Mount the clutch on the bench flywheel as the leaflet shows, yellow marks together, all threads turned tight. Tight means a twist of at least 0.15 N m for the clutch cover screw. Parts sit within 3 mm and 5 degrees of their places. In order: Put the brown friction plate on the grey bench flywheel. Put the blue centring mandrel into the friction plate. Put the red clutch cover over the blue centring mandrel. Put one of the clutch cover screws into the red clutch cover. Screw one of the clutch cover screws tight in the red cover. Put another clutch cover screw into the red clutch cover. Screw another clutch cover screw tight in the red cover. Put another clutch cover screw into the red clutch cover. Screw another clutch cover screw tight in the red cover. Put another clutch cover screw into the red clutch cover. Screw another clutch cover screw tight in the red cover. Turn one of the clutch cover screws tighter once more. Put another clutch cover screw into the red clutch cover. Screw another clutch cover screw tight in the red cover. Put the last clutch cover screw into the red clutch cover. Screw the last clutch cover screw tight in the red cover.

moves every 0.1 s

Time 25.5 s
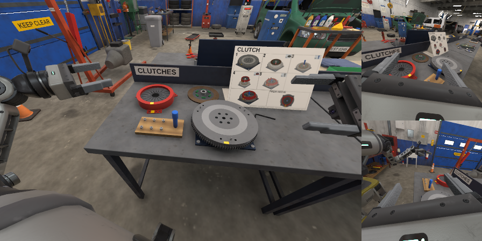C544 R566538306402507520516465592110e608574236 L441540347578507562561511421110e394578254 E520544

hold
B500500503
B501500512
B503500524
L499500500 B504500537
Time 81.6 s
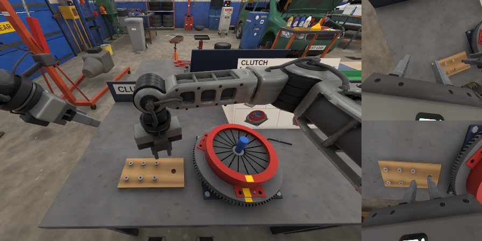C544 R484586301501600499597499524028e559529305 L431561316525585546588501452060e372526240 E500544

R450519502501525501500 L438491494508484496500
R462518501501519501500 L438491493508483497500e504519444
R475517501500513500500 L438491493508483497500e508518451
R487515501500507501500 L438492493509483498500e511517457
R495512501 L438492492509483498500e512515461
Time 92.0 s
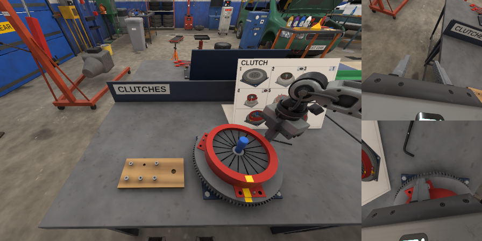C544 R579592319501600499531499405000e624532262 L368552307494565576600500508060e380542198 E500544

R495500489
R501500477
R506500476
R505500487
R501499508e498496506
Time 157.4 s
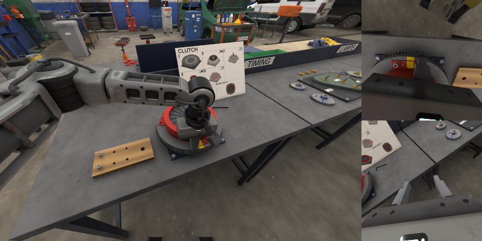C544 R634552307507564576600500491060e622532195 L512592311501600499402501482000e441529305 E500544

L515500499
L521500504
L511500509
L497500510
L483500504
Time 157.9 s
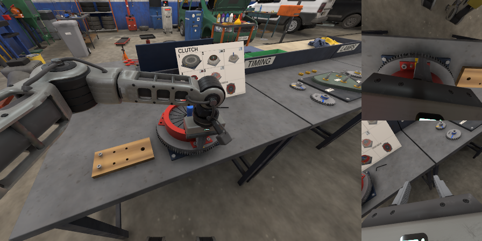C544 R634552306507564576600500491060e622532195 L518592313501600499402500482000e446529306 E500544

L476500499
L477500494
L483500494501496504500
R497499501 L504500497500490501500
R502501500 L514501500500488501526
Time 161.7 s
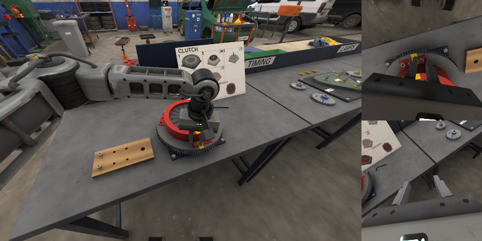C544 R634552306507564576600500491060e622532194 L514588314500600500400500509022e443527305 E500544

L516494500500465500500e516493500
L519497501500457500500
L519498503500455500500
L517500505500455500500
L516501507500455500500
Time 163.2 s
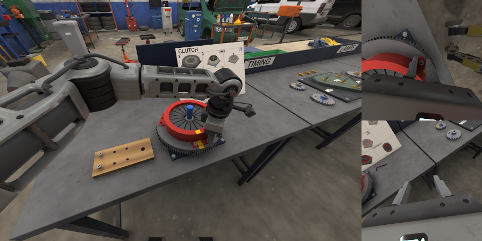C544 R634552307507564577600500491060e622532195 L529590320501600501462502407022e458527305 E500544

hold
L498508500498500501500
L499505500
hold
hold
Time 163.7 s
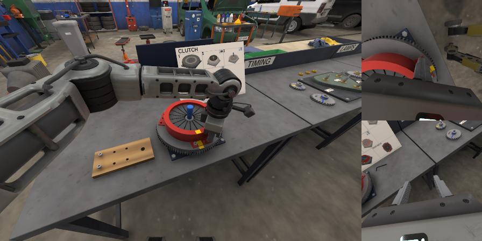C544 R634552306507564576600500491060e622532195 L528590320501600500463501407000e458528305 E500544

L499502500499500500524
L499499500
hold
hold
L498500503501500500500
L498502503
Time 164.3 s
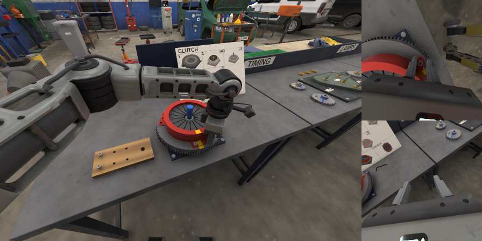C544 R634552306507564576600500491060e621532195 L528590319501600500462500407024e458528305 E500544

L498504503
L498505503
hold
hold
hold
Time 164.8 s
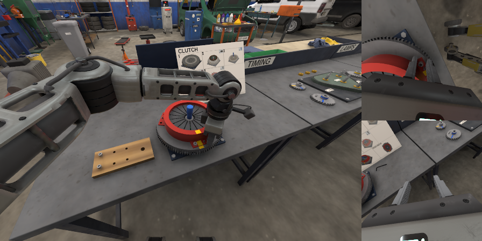C544 R634552307507564576600500491060e621532195 L529591319501600500462501408024e458528305 E500544

L497501502500500500493
hold
L498501501
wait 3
L499500501499499501483
hold
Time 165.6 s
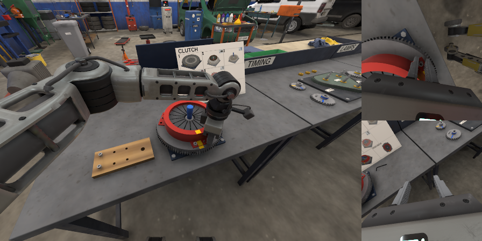C544 R634552306507564576600500491060e622532194 L528592320501600500462500407012e458528304 E500544

L499500501500500500500
hold
L499501501
hold
hold
L499501500500506500500
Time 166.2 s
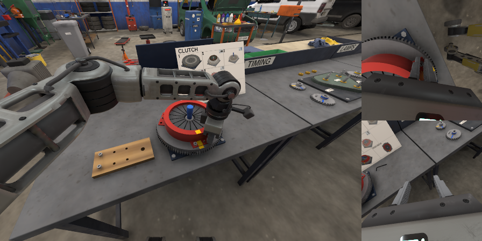C544 R634552306507564576600500491060e622532194 L528592319501600500462500407011e458528305 E500544

L499501500500513500500
L498501500500516501500
L498501500500517501500
L498501500500517500500
L498501500500516500500
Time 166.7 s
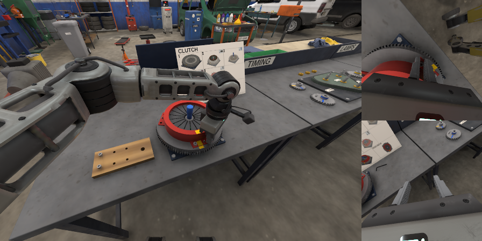C544 R634552306507564576600500491060e621532194 L528591319501600500438500421011e457528305 E500544

L498501501500511501500
hold
hold
L500500500500500500500
hold
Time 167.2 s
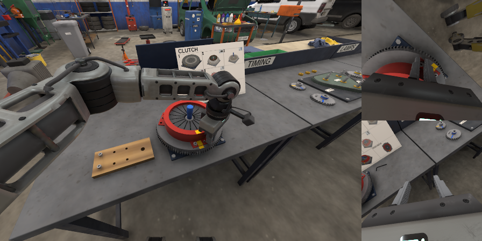C544 R634552306507564576600500491060e621532194 L528591319501600499434500425011e457528305 E500544

hold
hold
L500500500500501500510
hold
L500501500500500500500
L500500500
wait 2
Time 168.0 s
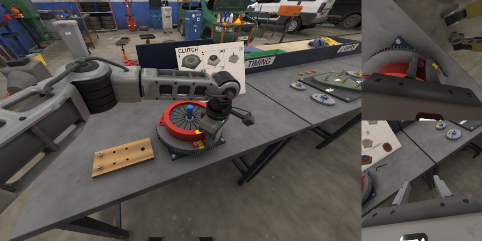C544 R634552306507564576600500491060e622532194 L528592319501600499434500425021e457528305 E500544

L501486499500498500500
L500472497501493501500
L493465495501486501500
L481469494500480500507
L462482496500476500500
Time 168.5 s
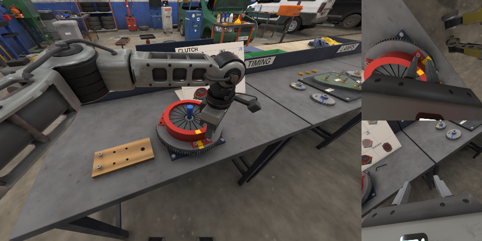C544 R634552306507564576600500491060e621532194 L525579317500600500449500414028e453521305 E500544

L446497496500475500500
L438504496499475500500
L437506496499475500500
L437508496500475501500
L438510496500475501500
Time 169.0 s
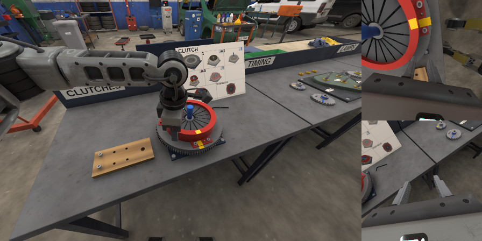C544 R634552306507564576600500491060e622532194 L497579315501600500489501401028e422520301 E500544

L438512496499475500500
L438513496499475500500
L438513496499475501500e451503467
L439512496500476501500
L439511496500476501500
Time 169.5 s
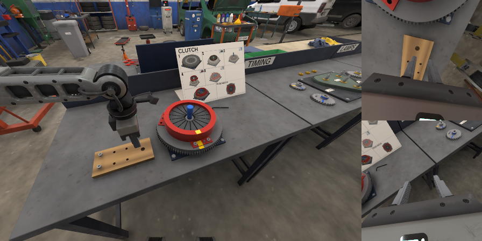C544 R634552306507564576600500491060e622532194 L460586313500600500539500408028e394523285 E500544

L439512496500475501500
L441512497500476501500
L445512497500478500500
L457512497499483500500
L471514498499488501500
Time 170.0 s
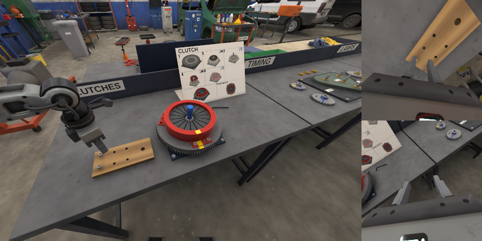C544 R634552306507564576600500491060e622532194 L431592311500600500573500431028e378528263 E500544

L485513500500494501500
L494511500
L499506500
L500502500500500500500
hold
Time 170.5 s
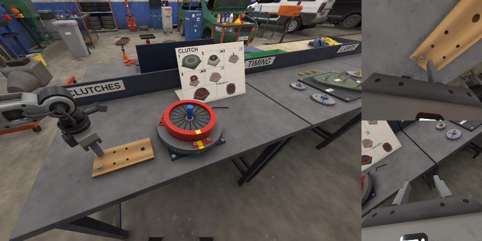C544 R634552306507564576600500491060e622532194 L427597311500600500576500435028e377529261 E500544

hold
L500507500500499500500
L500514501500498500500
L500514501
L499509500
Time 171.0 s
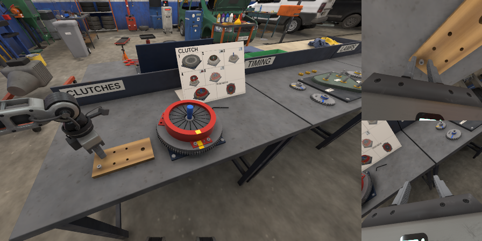C544 R634552306507564576600500491060e622532194 L427602311500600500577500437028e377530261 E500544

hold
L500501500
hold
L500500500500500500472
hold
hold
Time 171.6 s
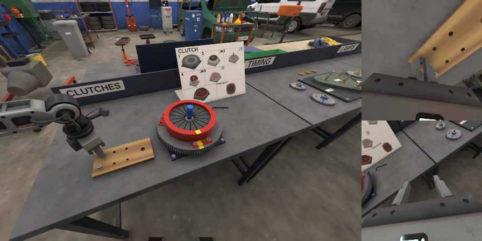C544 R634552306507564576600500491060e622532194 L427602311500600500577500437012e377531261 E500544

hold
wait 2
L500494500
L500489500
L500485500500497499500e498493498
L501484502500493500500
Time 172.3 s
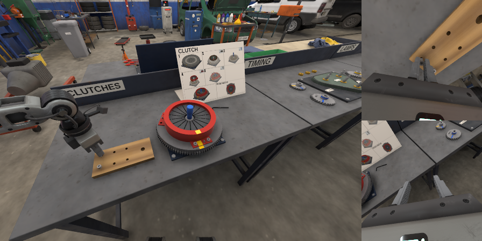C544 R634552306507564576600500491060e622532194 L427598311500600500578500438011e377529261 E500544

L507483509500483500500
L516482518500472500500
L525485529500463500500
L533489538500458500500e527493543
L537491542500455500500
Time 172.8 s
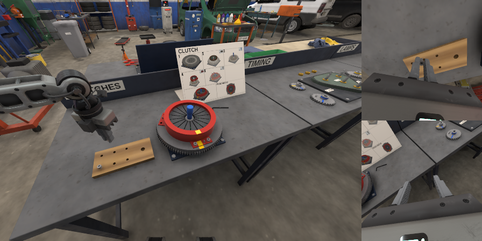C544 R634552306507564576600500491060e622532194 L437590322500600499599500487011e385526274 E500544

L537490543501454500500
L537491543501454500500
L537491543501455500500
L537491543500455500500
L537491542500455500500
